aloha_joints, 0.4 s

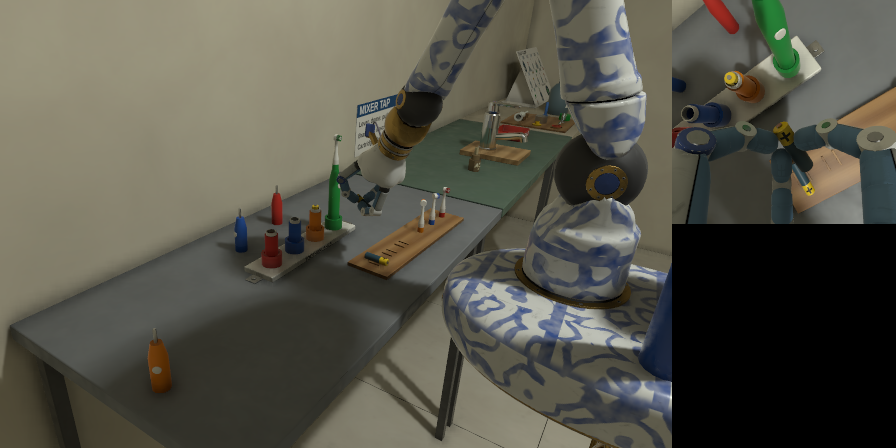R joints -15 12 -23 142 38 -3 115, 457 -71 906, 47 -16 -87, -84 -40 -38, 13, tips 0 -14 132, 16 9 133, -10 3 132. Torso joints 514. Base. Camera 40 739 1274, 46 -79 -41, -86 -51 4
[-0.261, 0.215, -0.396, 2.472, 0.659, -0.045, 2.000, 0.09, 0.000, -0.014, 0.132, 0.016, 0.009, 0.133, -0.010, 0.003, 0.132, 0.514, 0.000, 0.000, 0.000]

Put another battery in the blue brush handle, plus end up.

[-0.388, 0.291, -0.250, 2.514, 0.656, -0.638, 2.286, 0.00, 0.000, -0.013, 0.131, 0.011, 0.006, 0.130, -0.005, 0.003, 0.129, 0.514, 0.000, 0.000, 0.000]
